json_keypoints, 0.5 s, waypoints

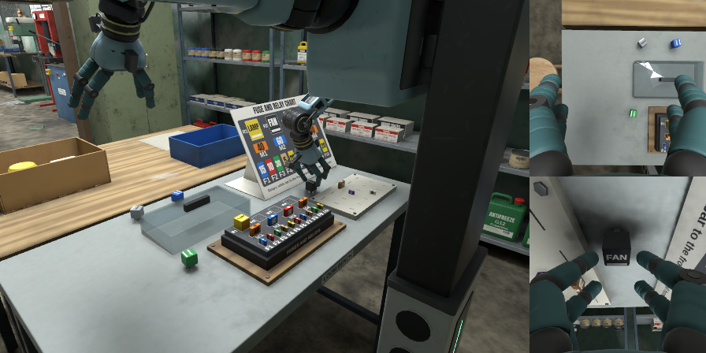R 362 -293 51, -5 -41 -91, 99 -11 -1, 38, tips 18 -27 131, 19 27 131, -19 27 131, -19 -27 131. L 436 294 368, 45 0 -89, 0 -100 0, 112, tips 19 66 131, 19 -66 131, -19 -66 131, -19 66 131. Base. Camera -220 600 491, 62 -69 -38, -74 -67 0
{"right": {"points": [368.1, -244.2, 160.6, 332.9, -290.0, 51.6, 390.4, -296.2, 50.9], "thumb": [18.2, -27.1, 131.4], "index": [18.6, 26.9, 131.0], "middle": [-18.6, 26.9, 130.6], "ring": [-18.6, -26.6, 130.7]}, "left": {"points": [381.8, 294.3, 474.8, 436.0, 228.3, 367.8, 436.1, 360.0, 367.7], "thumb": [18.6, 66.1, 131.0], "index": [18.6, -66.1, 131.0], "middle": [-18.6, -66.1, 131.0], "ring": [-18.6, 66.1, 131.0]}, "base": [0.0, 0.0, 0.000]}

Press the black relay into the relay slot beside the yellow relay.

{"right": {"points": [367.2, -244.4, 153.9, 332.2, -290.1, 44.7, 389.6, -296.3, 44.2], "index": [18.6, 26.6, 130.9], "middle": [-18.6, 26.4, 130.7], "ring": [-18.6, -26.4, 130.8]}, "left": {"points": [381.8, 294.5, 474.6, 436.1, 228.5, 367.7, 436.2, 360.2, 367.6]}, "base": [-0.1, -0.1, 0.000]}
